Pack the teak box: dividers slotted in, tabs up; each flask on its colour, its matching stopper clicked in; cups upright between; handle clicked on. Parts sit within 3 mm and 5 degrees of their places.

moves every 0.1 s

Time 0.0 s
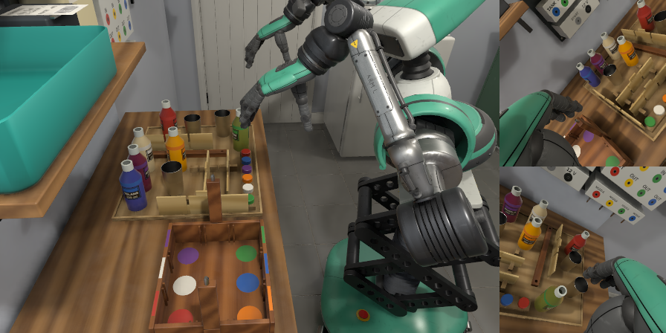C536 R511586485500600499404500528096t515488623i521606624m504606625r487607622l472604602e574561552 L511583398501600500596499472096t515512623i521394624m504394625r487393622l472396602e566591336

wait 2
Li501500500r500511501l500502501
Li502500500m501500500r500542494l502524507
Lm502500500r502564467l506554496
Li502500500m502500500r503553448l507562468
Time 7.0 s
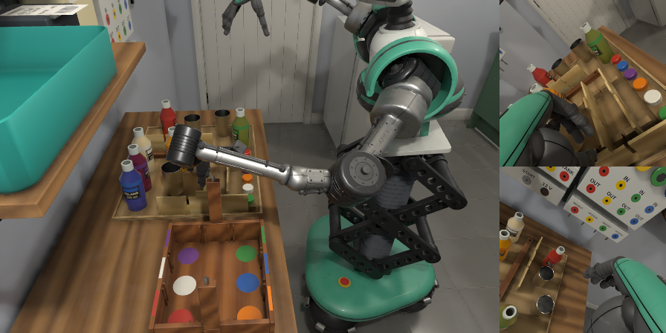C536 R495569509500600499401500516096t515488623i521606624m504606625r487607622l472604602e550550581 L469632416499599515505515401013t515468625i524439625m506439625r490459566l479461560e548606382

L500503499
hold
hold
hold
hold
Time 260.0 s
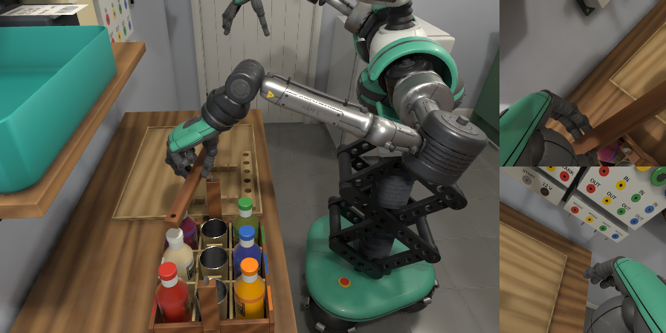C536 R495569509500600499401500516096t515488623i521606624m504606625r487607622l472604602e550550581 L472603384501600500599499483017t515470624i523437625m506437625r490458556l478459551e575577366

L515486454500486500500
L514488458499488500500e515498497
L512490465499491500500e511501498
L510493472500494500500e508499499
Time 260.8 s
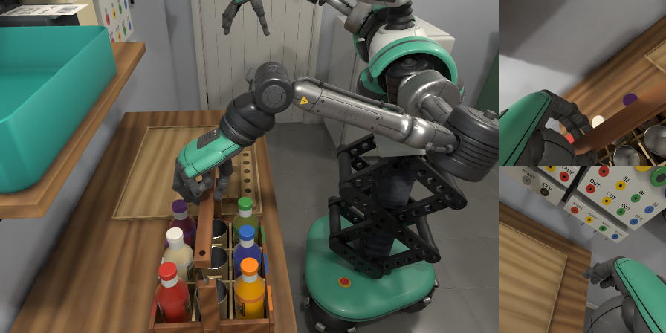C536 R495569509500600499401500516096t515488623i521606624m504606625r487607622l472604602e550550581 L480598361502600500600498505017t515470624i523437625m506437625r490458556l478459551e584574364

L501501500
hold
hold
L500505501
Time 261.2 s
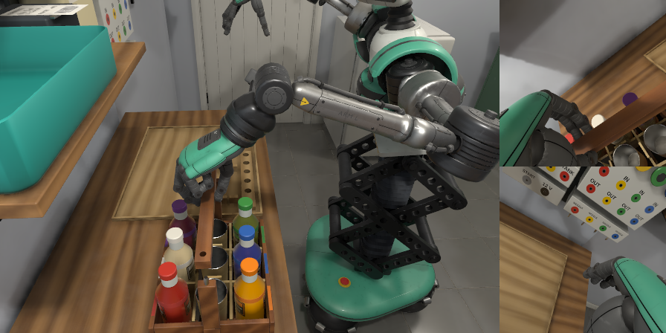C536 R495569509500600499401500516096t515488623i521606624m504606625r487607622l472604602e550550581 L480598361502600500600498505017t515470624i523437625m506437625r490458556l478459551e584574364

L500510501
L501512500500500501500
L501512499
L500512500
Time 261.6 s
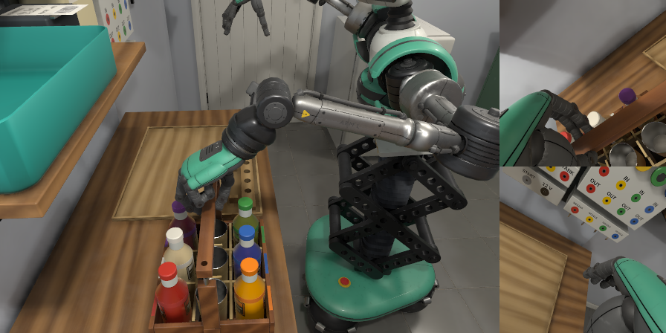C536 R495569509500600499401500516096t515488623i521606624m504606625r487607622l472604602e550550581 L480604361501600500600499504017t515470624i523437625m506437625r490458556l478459551e586574364

L500510501
L500506500
hold
hold
hold
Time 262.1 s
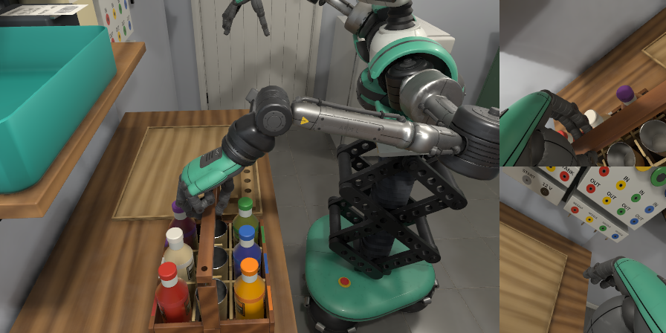C536 R495569509500600499401500516096t515488623i521606624m504606625r487607622l472604602e550550581 L480606361501600500600499504017t515470624i523437625m506437625r490458556l478459551e587574364

L500499500500499500500
L500500500501499500500
L501501500
L501503500
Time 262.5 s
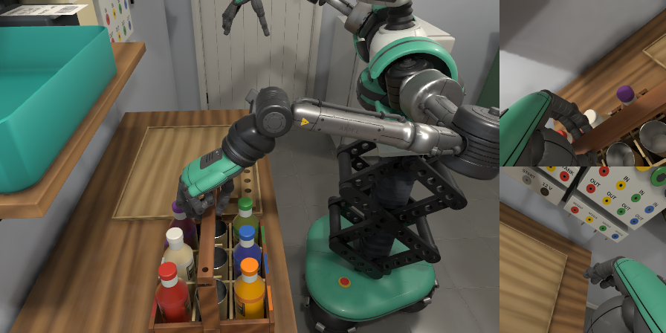C536 R495569509500600499401500516096t515488623i521606624m504606625r487607622l472604602e550550581 L480607361501600501600499505017t515470624i523437625m506437625r490458556l478459551e587573364

L501504500
L500504500
L500504500
L500504501
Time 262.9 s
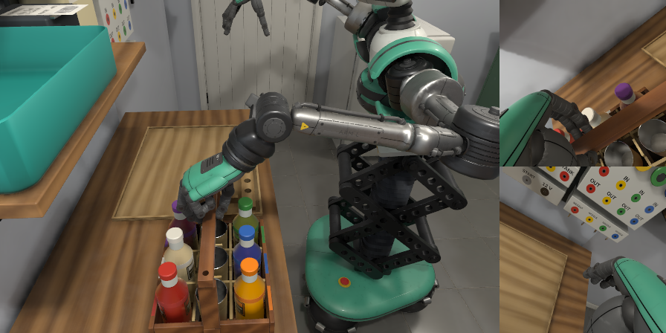C536 R495569509500600499401500516096t515488623i521606624m504606625r487607622l472604602e550550581 L480609361501600501600499505017t515470624i523437625m506437625r490458556l478459551e587573364

L500504501
L500505500
L500504500
hold
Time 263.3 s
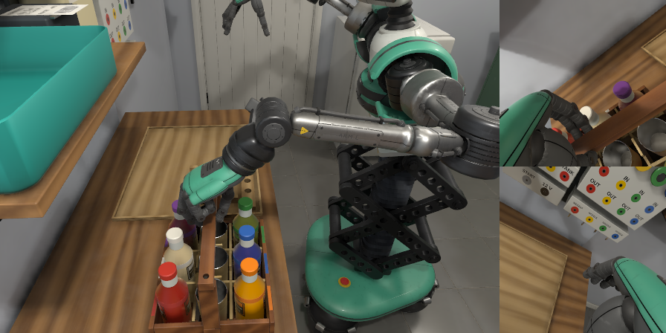C536 R495569509500600499401500516096t515488623i521606624m504606625r487607622l472604602e550550581 L480611361501600501600499505017t515470624i523437625m506437625r490458556l478459551e587573364

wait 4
L500501500
hold
hold
L500505500t502479493i499511496m500510496r500500501l500500501
L501508500t503468487i498517494m500515494
L501511500t503467486m500515494r500499500
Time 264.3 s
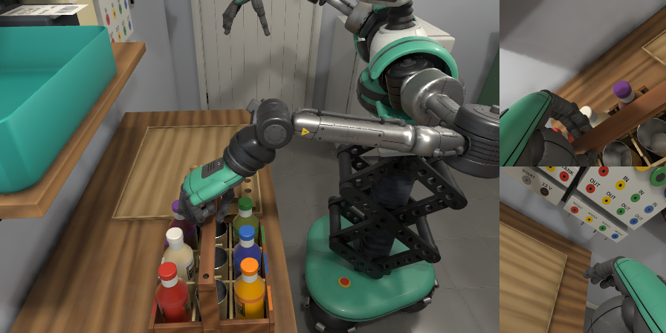C536 R495569509500600499401500516096t515488623i521606624m504606625r487607622l472604602e550550581 L480611361500600501600500505016t515469624i524438625m506438625r490458557l478459551e588573364

L500515500i497517494
L500516500l500500499
L500517500t504468486m498515493
hold
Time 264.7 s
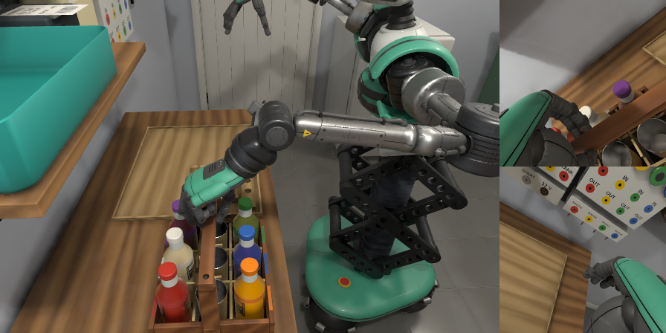C536 R496569510499600499401500516096t515488623i521606624m504606625r487607622l472604602e550550581 L480612361499600501600501506016t515468624i523438625m506438624r490457556l478459551e588573364

L500516500
L500511500
L500505499
L500502499
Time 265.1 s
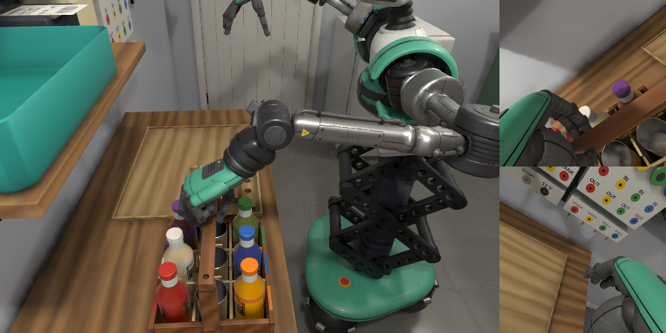C536 R495569509500600499401500516096t515488623i521606624m504606625r487607622l472604602e550550581 L480612361500600501600500505016t515469624i523438625m505438624r490457556l478459551e588573364

L500501500
L500500500
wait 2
Lt502483494i499508497m500508497
Lt500499500i500501500m500501500
Lt500501500i500499500m500499500
Lt500501500i500498500m500498500
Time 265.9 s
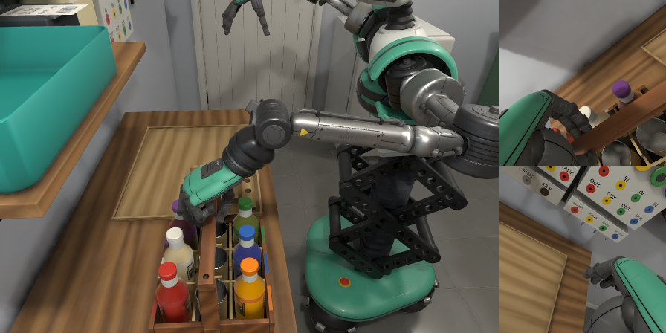C536 R495569509500600499401500516096t515488623i521606624m504606625r487607622l472604602e550550581 L480611361501600501600499505018t515470624i523437625m506437625r490457556l478459551e588573364

L501500500t500501500i500498500m500498500
Lt500502500i500497500m500497500
Lt500508500i500492500m500492500r500502503l501501503
Lt500507500i500494500r500501503l500501503
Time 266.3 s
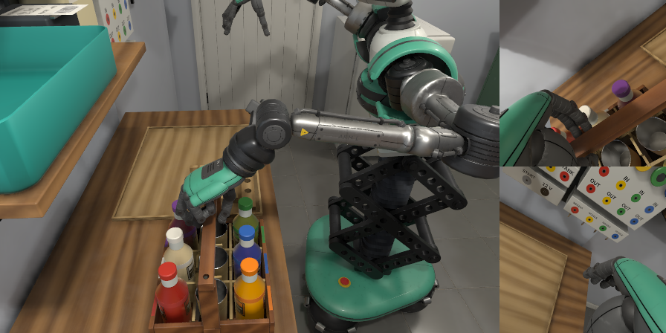C536 R495569509500600499401500516096t515488623i521606624m504606625r487607622l472604602e550550581 L480612361501600501600499505029t515475624i524431625m506431625r490458558l478459552e588573364

Lm500496501r500502507l501502506
Lt500501500l500501504
L500495500t500503500i500496500m501497501r500500504
L500485500t500505500i500494500m501495500r500500502l500500502
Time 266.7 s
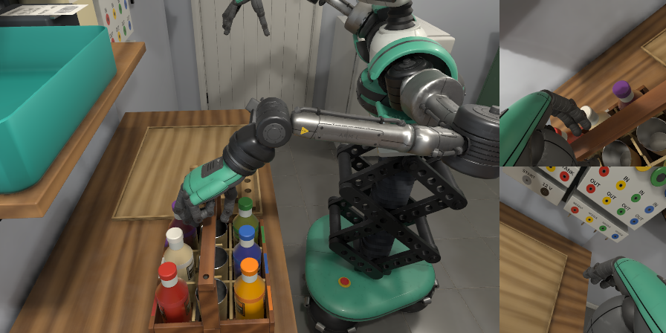C536 R495569509500600499401500516096t515488623i521606624m504606625r487607622l472604602e550550581 L480611361501600501600499505035t514478624i524428626m506428626r490459563l478461557e588573364

L501473500t501503500i500497500m500497500r500500502
L504462500t501506500i500495500m500495500l501500502
L508455499t500503500i500498500m500497500
L513451500t500506500i500494500m500494500r500501501
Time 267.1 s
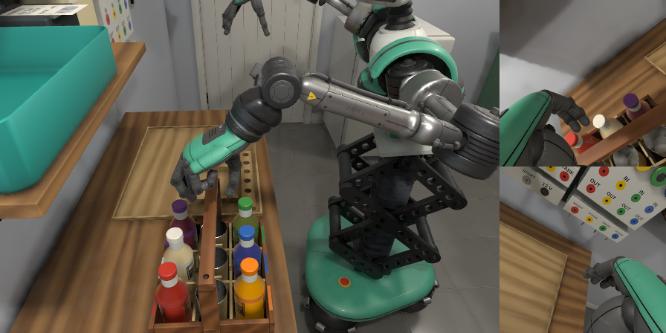C536 R495569509500600499401500516096t515488623i521606624m504606625r487607622l472604602e550550581 L483593361501600501600499505048t515485624i524422626m506422626r490459565l479461559e586573364

L517452500t500502500i500498500m500498500l500500501
L519459500t500506500i500494500m500494500e495503500
L521470500
L523483501
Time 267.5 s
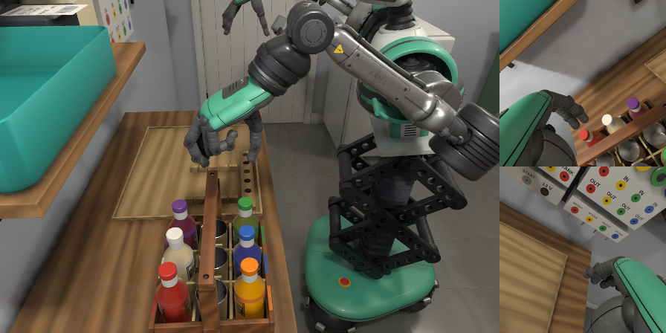C536 R495569509500600499401500516096t515488623i521606624m504606625r487607622l472604602e550550581 L490578361501600501600499505058t515489624i524417626m506417626r490460566l478461559e585574364

L523495501
L519505500
L513510500
hold
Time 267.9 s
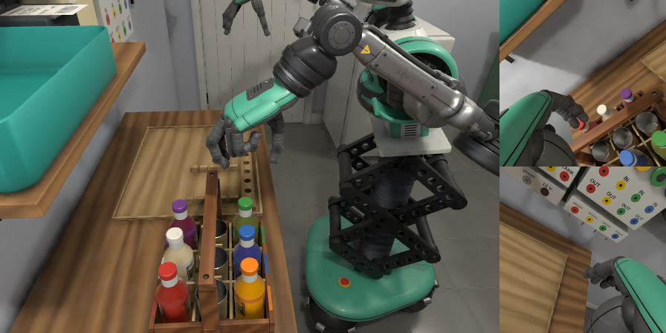C536 R495569509500600499401500516096t515488623i521606624m504606625r487607622l472604602e550550581 L498580361501600501600499505060t515491624i524416626m506415626r490460566l478461560e594572365

hold
hold
L500500500
L499498499500499500500
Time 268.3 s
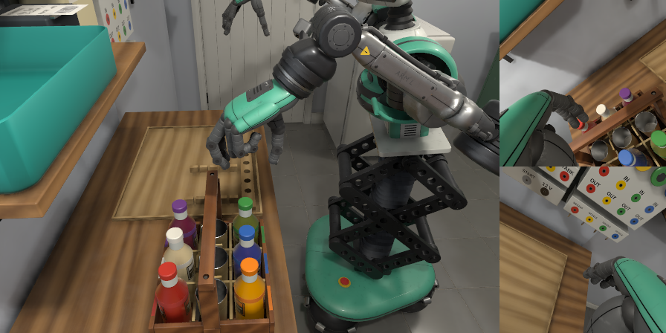C536 R495569509500600499401500516096t515488623i521606624m504606625r487607622l472604602e550550581 L498580361501600501600499506060t515491624i524416626m506415626r490460566l478461560e595572365

L494492497500498500500
L487489494500496500500t500499500i500501500m500502500
L479493490500495500500
L474501487500493500500t500501500i500499500m500500499
